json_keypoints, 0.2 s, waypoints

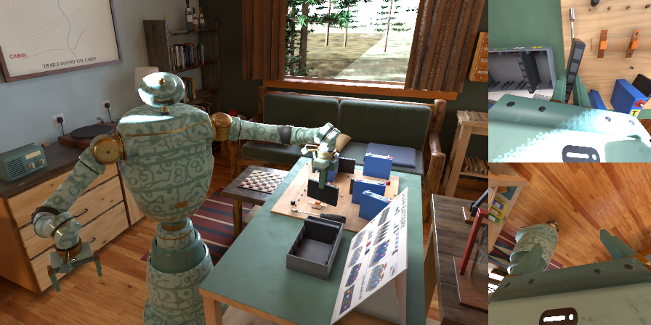R 374 -430 50, -9 -1 -100, 0 -100 1, 110. L 497 477 180, 0 0 -100, -31 95 0, 14. Base. Camera 1326 -372 802, -79 46 -41, 51 86 -2
{"right": {"points": [385.0, -429.1, 169.4, 373.9, -364.7, 49.6, 374.1, -494.7, 50.3]}, "left": {"points": [497.3, 476.6, 299.7, 491.5, 492.8, 179.8, 502.0, 460.5, 179.7]}, "base": [0.0, 0.0, 0.000]}

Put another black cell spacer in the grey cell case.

{"right": {"points": [384.8, -429.3, 169.4, 373.8, -364.7, 49.6, 373.9, -494.7, 50.1]}, "left": {"points": [539.5, 448.7, 303.9, 535.5, 457.6, 183.9, 544.9, 440.0, 183.9]}}
